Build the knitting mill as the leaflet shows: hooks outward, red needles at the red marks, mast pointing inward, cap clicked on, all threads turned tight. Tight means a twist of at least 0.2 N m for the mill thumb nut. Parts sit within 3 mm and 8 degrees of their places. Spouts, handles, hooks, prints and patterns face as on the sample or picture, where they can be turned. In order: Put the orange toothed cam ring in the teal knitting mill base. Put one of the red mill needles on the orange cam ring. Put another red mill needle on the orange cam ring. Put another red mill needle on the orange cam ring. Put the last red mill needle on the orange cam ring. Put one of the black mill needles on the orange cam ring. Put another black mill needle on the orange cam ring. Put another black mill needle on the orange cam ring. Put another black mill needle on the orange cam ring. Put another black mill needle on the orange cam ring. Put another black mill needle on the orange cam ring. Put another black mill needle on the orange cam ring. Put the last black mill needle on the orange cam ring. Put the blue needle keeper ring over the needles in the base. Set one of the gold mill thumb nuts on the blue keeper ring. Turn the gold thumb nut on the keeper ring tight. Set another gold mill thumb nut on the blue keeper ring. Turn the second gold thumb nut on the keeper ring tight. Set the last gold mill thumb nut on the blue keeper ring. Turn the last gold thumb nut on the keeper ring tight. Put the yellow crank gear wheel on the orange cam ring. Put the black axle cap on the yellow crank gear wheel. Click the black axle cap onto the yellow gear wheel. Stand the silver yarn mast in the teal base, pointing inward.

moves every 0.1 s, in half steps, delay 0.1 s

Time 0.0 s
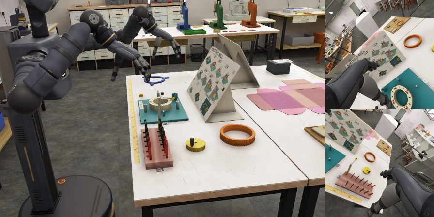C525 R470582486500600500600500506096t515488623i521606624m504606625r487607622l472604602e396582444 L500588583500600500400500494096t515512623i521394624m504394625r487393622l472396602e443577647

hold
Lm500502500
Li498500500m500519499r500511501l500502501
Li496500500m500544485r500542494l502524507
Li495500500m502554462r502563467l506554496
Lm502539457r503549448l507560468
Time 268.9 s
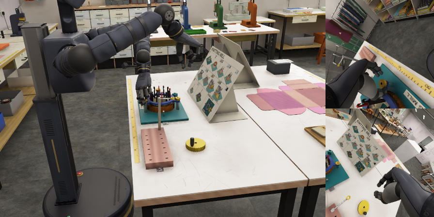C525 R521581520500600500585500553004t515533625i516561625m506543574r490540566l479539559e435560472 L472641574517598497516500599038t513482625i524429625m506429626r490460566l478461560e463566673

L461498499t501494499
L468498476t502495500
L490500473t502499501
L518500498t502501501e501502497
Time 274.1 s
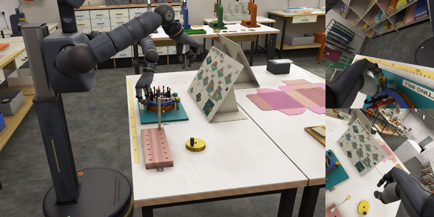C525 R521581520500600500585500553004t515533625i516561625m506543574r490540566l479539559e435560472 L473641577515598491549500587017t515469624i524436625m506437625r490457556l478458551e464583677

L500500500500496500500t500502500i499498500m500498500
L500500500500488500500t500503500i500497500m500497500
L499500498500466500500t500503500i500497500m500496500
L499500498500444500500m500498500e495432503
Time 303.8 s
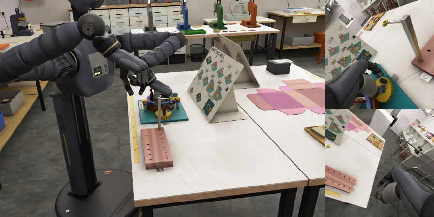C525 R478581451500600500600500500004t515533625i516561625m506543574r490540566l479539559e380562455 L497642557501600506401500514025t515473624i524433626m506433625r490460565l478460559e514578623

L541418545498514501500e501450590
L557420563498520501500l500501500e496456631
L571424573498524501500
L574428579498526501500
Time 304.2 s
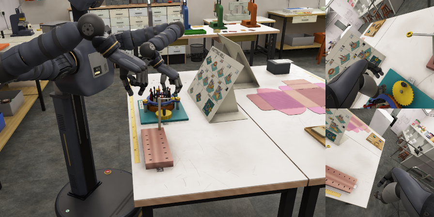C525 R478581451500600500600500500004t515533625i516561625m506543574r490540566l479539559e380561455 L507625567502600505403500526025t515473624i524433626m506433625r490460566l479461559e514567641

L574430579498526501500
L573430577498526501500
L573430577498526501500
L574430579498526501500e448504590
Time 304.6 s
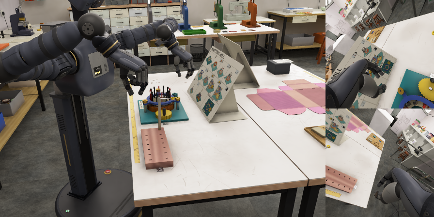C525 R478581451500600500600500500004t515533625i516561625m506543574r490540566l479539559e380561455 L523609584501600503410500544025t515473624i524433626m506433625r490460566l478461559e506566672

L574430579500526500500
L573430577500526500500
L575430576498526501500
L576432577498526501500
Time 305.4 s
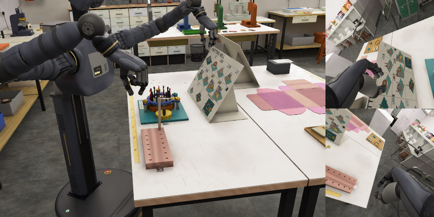C525 R478581451500600500600500500004t515533625i516561625m506543574r490540566l479539559e380561455 L554581617500600500432500574025t515473624i524433626m506433625r490460566l478461559e494568691

L516506518502506499500
L506506506
hold
L500500500499500498500
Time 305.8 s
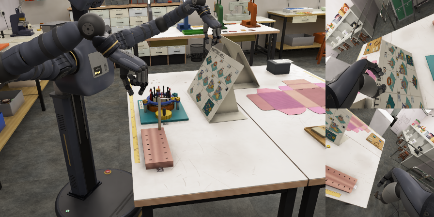C525 R478581451500600500600500500004t515533625i516561625m506543574r490540566l479539559e380561455 L558581621500600500436500576025t515473624i524433626m506433625r490460566l478461559e494567691

hold
L500500500500500500500
B498500504
B493500515
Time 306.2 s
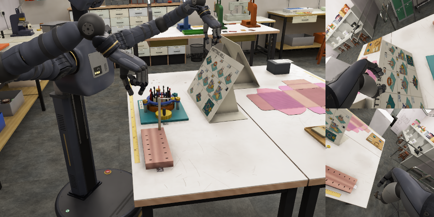C525 R478581451500600500600500500004t515533625i516561625m506543574r490540566l479539559e380561455 L558581621500600500436500576025t515473624i524433626m506433625r490460566l478461559e494568691

L498500501 B485500531
R499496506 L495498508 B477499547
B471498560
R498496508 L494498509 B467498567
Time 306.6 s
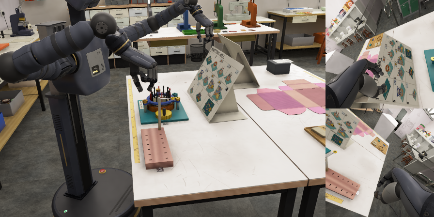C525 R486582463500600500599500510004t515533625i516561625m506543574r490540566l479539559e386561457 L547582640500600500428500569025t515473624i524433626m506433625r490460566l478461559e480568701

B466498569
B466498568
B468498564
B473498555
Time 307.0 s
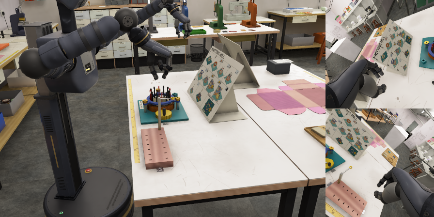C525 R497581490500600500595500531004t515533625i516561625m506543574r490540566l479539559e401561463 L520581676500600500415500553025t515473624i524433626m506433625r490460566l478461559e442568722

B479499542
R502502496 B487499526
L507500493
R502504492
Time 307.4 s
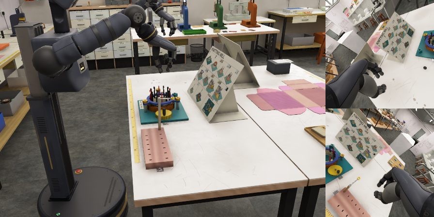C525 R499581506500600499591500541004t515533625i516561625m506543574r490540566l479539559e409561469 L502581693501600500410501543025t515473624i524433626m506433625r490460566l478461559e416568731

L507502496
R500500500
hold
hold
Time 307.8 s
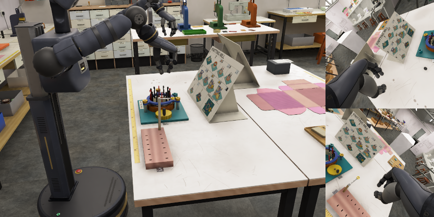C525 R500581505500600500591500541004t515533625i516561625m506543574r490540566l479539559e409561469 L503581692500600500410500543025t515473624i524433626m506433625r490460566l478461559e416568730

hold
hold
hold
hold
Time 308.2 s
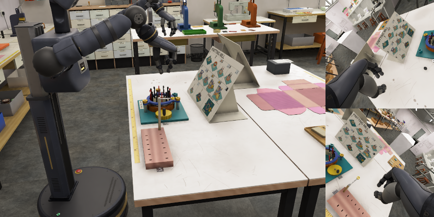C525 R500581505500600500591500541004t515533625i516561625m506543574r490540566l479539559e409561469 L503581692500600500410500543025t515473624i524433626m506433625r490460566l478461559e416568730

R499490513t500496500i499504500
R498488530500498500500t500493500i499507500
R497504562500496500500
R496526590500496500500
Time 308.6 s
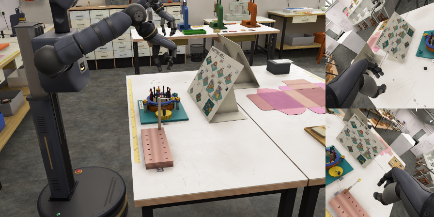C525 R499580509500600500591500542011t515528625i515565625m506543574r490540566l479539559e410560469 L503581692500600500410500543025t515473624i524433626m506433625r490460566l478461559e416568730

R495542608500494500500e522490512
R493552616500494500500e531486518
R493554616500494500500e538486523
R493556616502494499500e544488529
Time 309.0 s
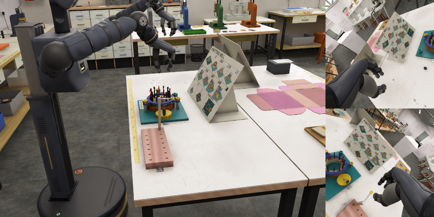C525 R498589533500600499589501545014t515526625i515567625m506543574r490540566l479539559e415558472 L503581692500600500410500543025t515473624i524433626m506433625r490460566l478461559e416568730

R493556616502494499500e551486536
R493554616500494500500e559484543
R493554616500494500500e564484552
R493554616502494499500e565486561
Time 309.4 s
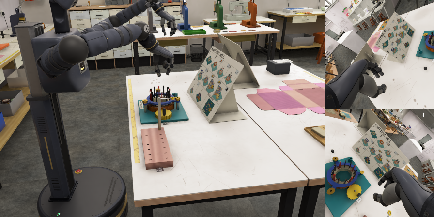C525 R497601558500600499587501549014t515526625i515567625m506543574r490540566l479539559e426555480 L503581692500600500410500543025t515473624i524433626m506433625r490460566l478461559e416568730

R493554616502494499500
R493554616500494500500
R493554616500494500500
R493554616502494499500e563506591
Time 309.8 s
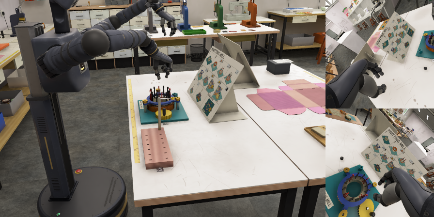C525 R496614584500600499585501553014t515526625i515567625m506543574r490540566l479539559e441553495 L503581692500600500410500543025t515473624i524433626m506433625r490460566l478461559e416568730

R494554618502494499500e558510594
R493554616502494499500e553518601
R495554615502494499500e547524603
R495554615500494500500e540532603
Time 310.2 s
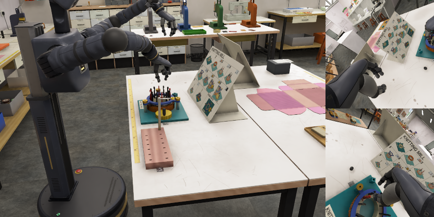C525 R494626609500600500582500557014t515526625i515567625m506543574r490540566l479539559e454555516 L503581692500600500410500543025t515473624i524433626m506433625r490460566l478461559e416568730

R495554615500494500500e532538610
R494556613502494499500e523542606
R495562600502496499500e515546597
R496564583502496499500e511564581
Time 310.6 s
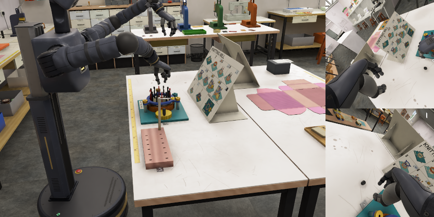C525 R493638634499600500579501561014t515526625i515567625m506543574r490540566l479539559e461563540 L503581692500600500410500543025t515473624i524433626m506433625r490460566l478461559e416568730

R500556548e508566542
R502542515e506562510
R503520498
R501506494
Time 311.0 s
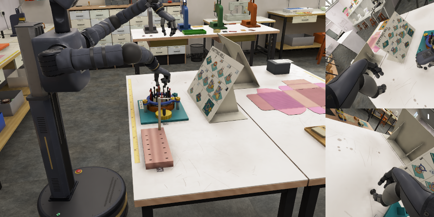C525 R492649644499600500578501562014t515526625i515567625m506543574r490540566l479539559e463576551 L503581692500600500410500543025t515473624i524433626m506433625r490460566l478461559e416568730

R499500498
hold
hold
hold
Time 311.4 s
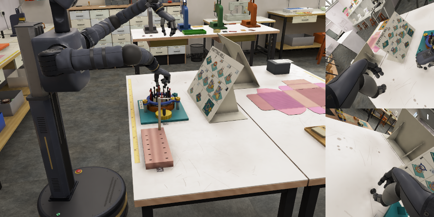C525 R492649643500600500578500562014t515526625i515567625m506543574r490540566l479539559e463578551 L503581692500600500410500543025t515473624i524433626m506433625r490460566l478461559e416567730

hold
hold
R501516497e501524494
R501530497e501546494 Le502502499
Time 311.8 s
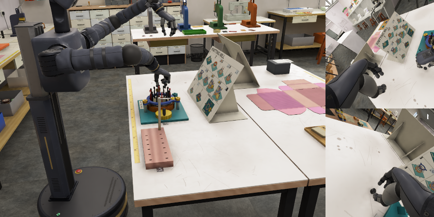C525 R493649643500600500578500562014t515526625i515567625m506543574r490540566l479539559e463578551 L503581692500600500410500543025t515473624i524433626m506433625r490460566l478461559e416567730

R501536497e501546497
R502530499499500498500e499536498
R500518500e499524498
hold
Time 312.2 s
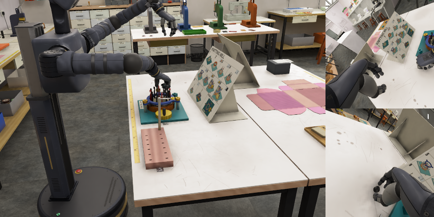C525 R493656643500600500578500562014t515526625i515567625m506543574r490540566l479539559e464587550 L503581692500600500410500543025t515473624i524433626m506433625r490460566l478461559e416568730

hold
Rt500506500i500495500
Rt500507500
Rt500507500i501494500
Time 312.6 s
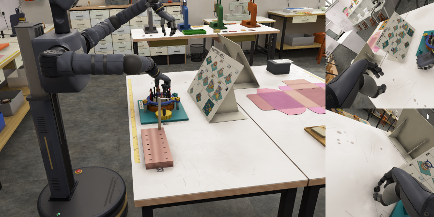C525 R493657643500600500578500562010t515529625i515565626m506543574r490540566l479539559e463588550 L503581692500600500410500543025t515473624i524433626m506433625r490460566l478461559e416568730

Rt500506500i501494500
Rt500502499i500498499
Rt501506498i501494498m500500499r500500499l500500499
Rm500500497r500500497l500500497
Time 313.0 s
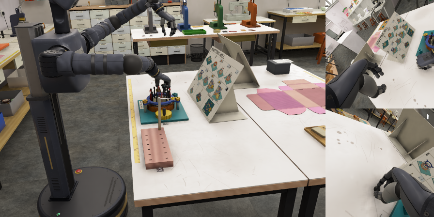C525 R493657643500600500578500562005t515532625i515562626m506543574r490540566l479539559e463588550 L503581692500600500410500543025t515473624i524433626m506433625r490460566l478461559e416568730

Rt501507498i501494498
Rm500500497r500500497l501500498
Rm500500497r500500497l501501498
Rm500500497l500501498
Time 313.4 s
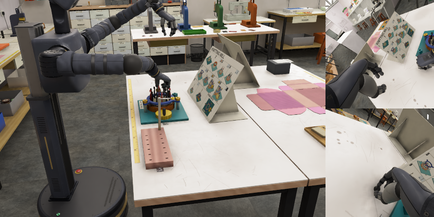C525 R493657643500600500578500562004t515533624i516562625m507543570r490540562l479540556e463588550 L503581692500600500410500543025t515473624i524433626m506433625r490460566l478461559e416568730

R500496500
R500484500m500500498r500501498l500500499
R499464498
R498434494
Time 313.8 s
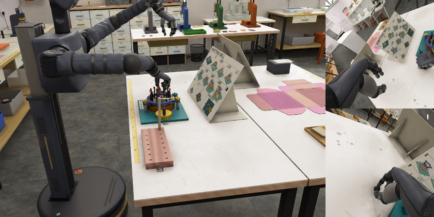C525 R493654643500600500578500562004t515533624i516562625m507544568r490541560l478540554e464587549 L503581692500600500410500543025t515473624i524433626m506433625r490460566l478461559e416568730

R499406487e500442478
R501392468e498430463
R502390451
R502402430
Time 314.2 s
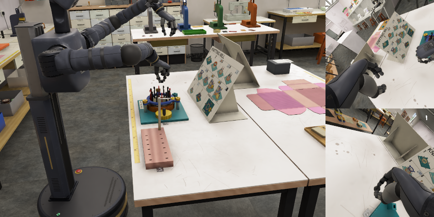C525 R493634638501600500578499562004t515533624i516562625m507544567r490541559l478540554e464576544 L503581692500600500410500543025t515473624i524433626m506433625r490460566l478461559e416568730

R503420408
R504442391e478470398
R506462382e469480389
R505480378e462494389
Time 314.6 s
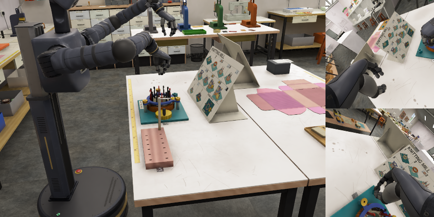C525 R494618617501600500579499562004t515533624i516562625m507544567r490541559l478540554e460567525 L503581692500600500410500543025t515473624i524433626m506433625r490460566l478461559e416568730

R506494375e454506387
R505506374e447516391
R506514375e442518402
R503526379
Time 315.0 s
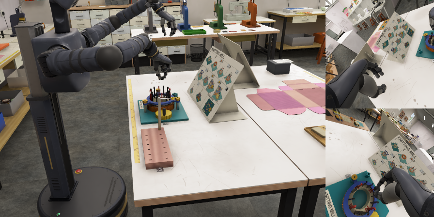C525 R495617590501600500578499562004t515533624i516562625m507544567r490541559l478540554e450567501 L503581692500600500410500543025t515473624i524433626m506433625r490460566l478461559e416568730

R505540385
R502568404
R502588425
R502592458e478534476
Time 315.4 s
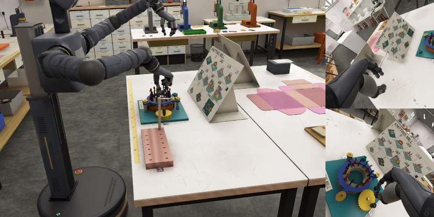C525 R495629567500600500578500562004t515533624i516562625m507544567r490541559l478540554e437575483 L503581692500600500410500543025t515473624i524433626m506433625r490460566l478461559e416568730

R502582485
R502556499
R499534503
R498514501
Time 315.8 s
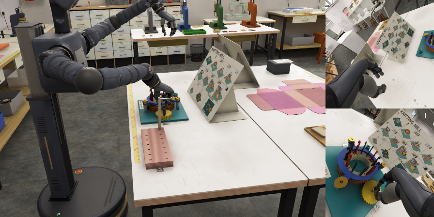C525 R496644564500600500578500562004t515533624i516562625m507544567r490541559l478540554e435582481 L503581692500600500410500543025t515473624i524433626m506433625r490460566l478461559e416568730

R499504498
hold
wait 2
R502502499
R501506497
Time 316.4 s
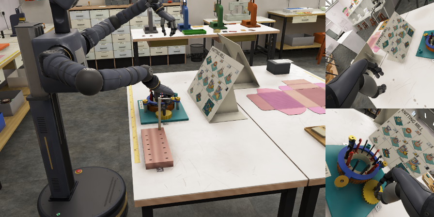C525 R496645564500600500578500562004t515533624i516562625m507544567r490541559l478540554e435583481 L503581692500600500410500543025t515473624i524433626m506433625r490460566l478461559e416568730

R501510497
R499510498
R500508500
R500508500
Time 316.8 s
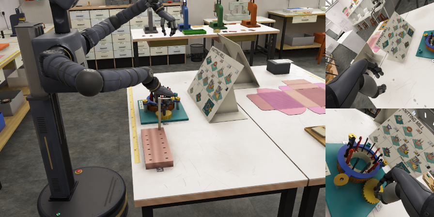C525 R496647563500600500578500562004t515533624i516562625m507544567r490541559l478540554e435584481 L503581692500600500410500543025t515473624i524433626m506433625r490460566l478461559e416568730

R500508500
R500508500
hold
hold
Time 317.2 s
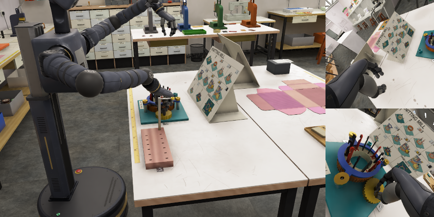C525 R496649563500600500578500562005t515533624i516562625m507544567r490541559l478540554e435584481 L503581692500600500410500543025t515473624i524433626m506433625r490460566l478461559e416568730

hold
Rt500503499i500497499
Rt500499500i500499500
Rt500499500i500502500
Rt500498500i500503500
Rt500498500
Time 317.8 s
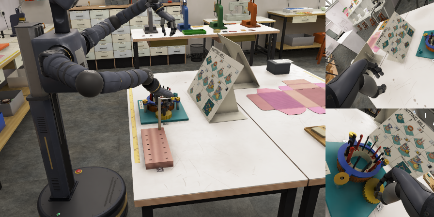C525 R496649563500600500578500562006t515532625i516563625m507544567r490541559l478540554e435584481 L503581692500600500410500543025t515473624i524433626m506433625r490460566l478461559e416568730

hold
R498496501t500498500m500500502r500500502l500500502
R498486501m500500505r500499504l500499504
R500480500r500499504
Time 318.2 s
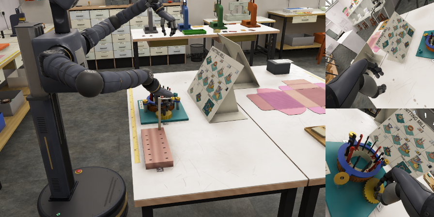C525 R496649563500600500578500562010t515530624i516565625m507543567r490541560l478540554e435584481 L503581692500600500410500543025t515473624i524433626m506433625r490460566l478461559e416568730

R500480500m500500504r500500504l501499503
R500486500r500500502
Rm499500502r500500502
Rl500500501
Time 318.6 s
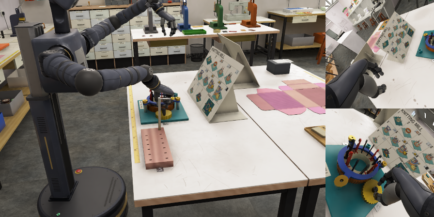C525 R496645563500600500578500562010t515529624i516565625m507543573r490540565l479539559e435583481 L503581692500600500410500543025t515473624i524433626m506433625r490460566l478461559e416568730

Rt500504500i500497500
Rt500505500i500496500
Rt500505500i500496500
Rt500505500i500496500
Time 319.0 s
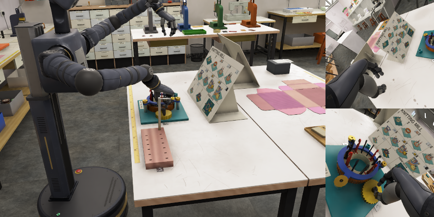C525 R496645563500600500578500562005t515533624i516562625m506543574r490540566l479539560e435583481 L503581692500600500410500543025t515473624i524433626m506433625r490460566l478461559e416568730

Rt500504500i500496500
Rt500505500i500496500
Rt500505500i501495500
Rt500505500i501495500
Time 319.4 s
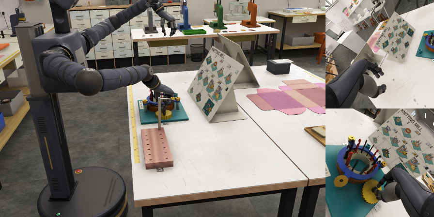C525 R496645563500600500578500562000t515538625i516558625m506543574r490540566l479539560e435583481 L503581692500600500410500543025t515473624i524433626m506433625r490460566l478461559e416568730

Rt500504500i501495500
Rt500502500i500496500
Rt500506498i500495498m500500499r500500499l500500499
Rt500508497i501493497m501500497r500500497l501500497
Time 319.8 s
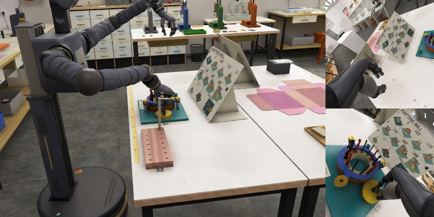C525 R496645563500600500578500562000t515541625i516554626m506543574r490540566l479539560e435583481 L503581692500600500410500543025t515473624i524433626m506433625r490460566l478461559e416568730

Rt500507498i501495498
Rm500500497r500500497l501500497
Rm500500497r500501498l500501498
Rt501505498i501495498
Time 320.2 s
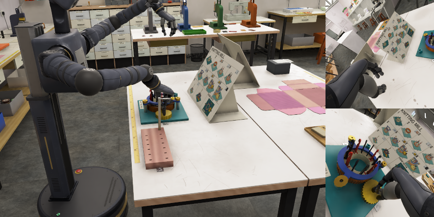C525 R496645563500600500578500562000t515543624i516554626m506543570r490540562l479539556e435583481 L503581692500600500410500543025t515473624i524433626m506433625r490460566l478461559e416568730

R500504500r500501499
R500508500t501504498
R498512501
R498512501i500496499
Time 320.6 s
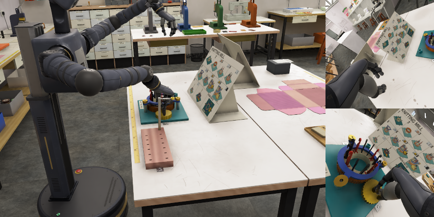C525 R496646563500600500578500562000t515542624i517553625m506543569r490541561l479540555e435583481 L503581692500600500410500543025t515473624i524433626m506433625r490460566l478461559e416568730

R500514500t501506498i501495498m500501499r499500499l500500499
R500520500
R500524500t501507498i501494498m500500498r500501498
R500528500m500500499
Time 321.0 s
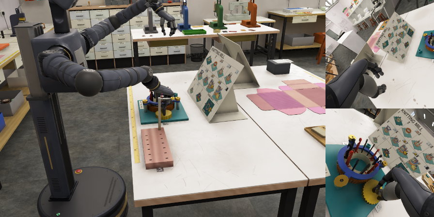C525 R496646563501600500578499562000t515542624i517553625m506544568r490541560l478540554e435584481 L503581692500600500410500543025t515473624i524433626m506433625r490460566l478461559e416568730

R500530500m500500499l500501499
R501534497
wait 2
R502534499
hold
